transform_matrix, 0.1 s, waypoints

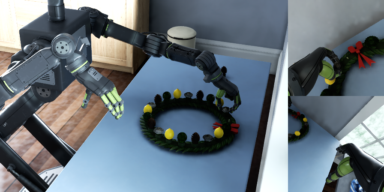R 381 -412 1076, 0 0 -100, 100 0 0, 96, tips 15 -12 123, 21 106 124, 4 106 125, -13 107 122, -28 104 102. L 698 116 836, 0 -1 -100, -99 -12 0, 28, tips 15 -25 124, 24 -67 125, 6 -68 125, -10 -43 56, -22 -42 51. Base. Camera 847 -1455 1775, -26 83 -50, 95 31 2
right matrix: 0.000 1.000 -0.002 0.381 1.000 0.000 0.001 -0.412 0.001 -0.002 -1.000 1.076; gripper: 0.096; thumb: 0.015 -0.012 0.123; index: 0.021 0.106 0.124; middle: 0.004 0.106 0.125; ring: -0.013 0.107 0.122; little: -0.028 0.104 0.102
left matrix: 0.119 -0.993 -0.001 0.698 -0.993 -0.119 -0.012 0.116 0.011 0.002 -1.000 0.836; gripper: 0.028; thumb: 0.015 -0.025 0.124; index: 0.024 -0.067 0.125; middle: 0.006 -0.068 0.125; ring: -0.010 -0.043 0.056; little: -0.022 -0.042 0.051
base: 0.000 0.000 0.000

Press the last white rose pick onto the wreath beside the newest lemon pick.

right matrix: 0.000 1.000 -0.002 0.380 1.000 0.000 -0.001 -0.412 -0.001 -0.002 -1.000 1.076
left matrix: 0.121 -0.993 -0.004 0.697 -0.993 -0.121 -0.009 0.117 0.009 0.005 -1.000 0.822; gripper: 0.014; thumb: 0.017 -0.052 0.115; index: 0.022 -0.057 0.122; middle: 0.006 -0.057 0.121; ring: -0.010 -0.043 0.055
